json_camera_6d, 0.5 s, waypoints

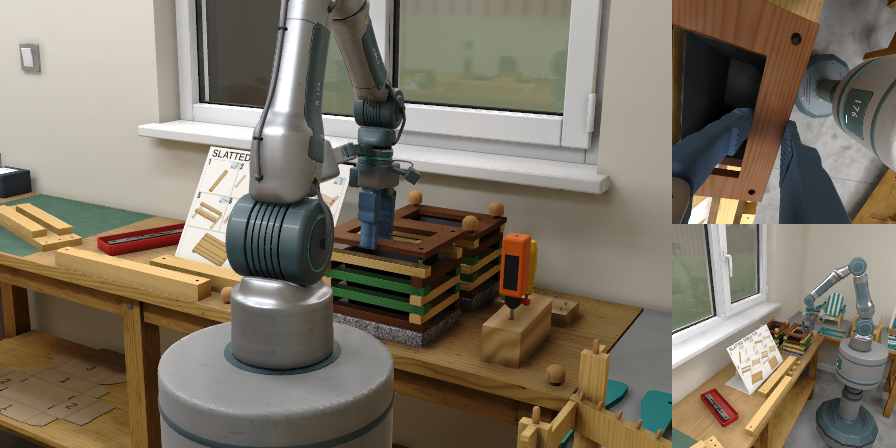R 63 33 1606, -6 98 18, -54 12 -84, 39. Base. Camera 647, 0 -96 -27
{"arm": {"position": [0.063, 0.033, 1.606], "rotation": [0.843, 0.145, -0.518, -0.535, 0.120, -0.836], "gripper": 0.039}, "base": [0.000, 0.000, 0.000]}

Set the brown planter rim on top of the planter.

{"arm": {"position": [0.062, 0.047, 1.610], "rotation": [0.839, 0.150, -0.523, -0.541, 0.128, -0.831], "gripper": 0.026}, "base": [0.000, 0.001, 0.000]}
